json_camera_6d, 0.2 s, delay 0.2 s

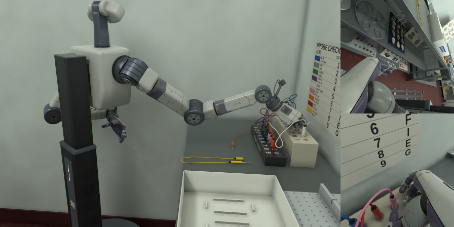R 574 54 1320, 51 61 60, 56 30 -78, 24, tips 17 20 107, 17 75 107, 6 44 74, -10 40 64, -21 39 59. L -302 97 1556, -24 33 -91, -87 -50 5, 96, tips 15 12 123, 21 -106 124, 4 -106 125, -13 -107 122, -28 -104 102. Base. Camera 591, 1 -95 -31
{"right": {"position": [0.574, 0.054, 1.320], "rotation": [0.653, -0.734, 0.187, 0.556, 0.297, -0.776], "gripper": 0.024, "thumb": [0.017, 0.020, 0.107], "index": [0.017, 0.075, 0.107], "middle": [0.006, 0.044, 0.074], "ring": [-0.010, 0.040, 0.064], "little": [-0.021, 0.039, 0.059]}, "left": {"position": [-0.302, 0.097, 1.556], "rotation": [0.440, -0.800, -0.408, -0.865, -0.500, 0.046], "gripper": 0.096, "thumb": [0.015, 0.012, 0.123], "index": [0.021, -0.106, 0.124], "middle": [0.004, -0.106, 0.125], "ring": [-0.013, -0.107, 0.122], "little": [-0.028, -0.104, 0.102]}, "base": [0.000, 0.000, 0.000]}

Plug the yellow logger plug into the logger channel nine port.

{"right": {"position": [0.519, 0.012, 1.299], "rotation": [0.636, -0.727, 0.259, 0.602, 0.257, -0.756], "gripper": 0.025, "thumb": [0.017, 0.019, 0.107], "index": [0.017, 0.075, 0.107], "middle": [0.006, 0.044, 0.075], "ring": [-0.010, 0.040, 0.066], "little": [-0.021, 0.039, 0.059]}, "left": {"position": [-0.302, 0.097, 1.556], "rotation": [0.440, -0.800, -0.408, -0.865, -0.499, 0.046], "gripper": 0.096, "thumb": [0.015, 0.012, 0.123], "index": [0.021, -0.106, 0.124], "middle": [0.004, -0.106, 0.125], "ring": [-0.013, -0.107, 0.122], "little": [-0.028, -0.104, 0.102]}, "base": [0.000, 0.000, 0.000]}
